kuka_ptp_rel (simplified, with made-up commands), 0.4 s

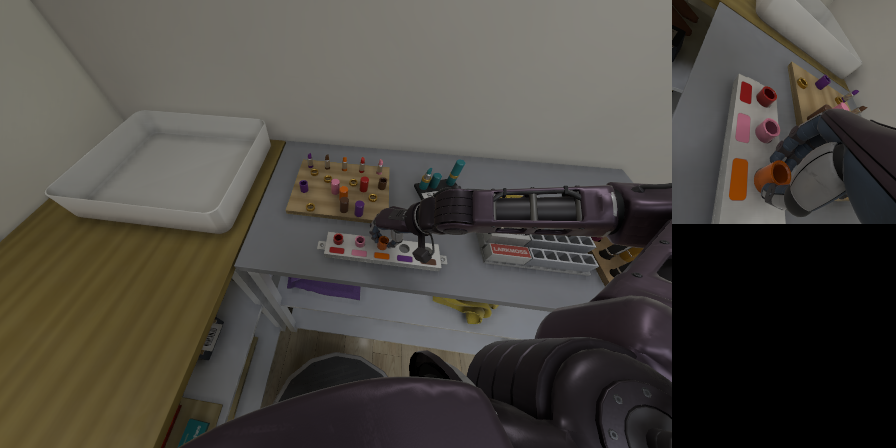R joints 99 78 -126 134 49 -36 35, 380 -202 44, 2 0 -100, 79 61 1, 17, tips 13 23 104, 20 52 105, 5 52 105, -9 36 47, -18 35 43. Torso joints 615. Head -14 54. Camera 121 -21 526, 56 -14 -81, -25 -97 0

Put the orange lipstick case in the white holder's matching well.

PTP_REL {A1 -2.80, A2 -0.65, A3 0.50, A4 -0.92, A5 -3.02, A6 1.17, A7 1.74}
GRIP(2.5)
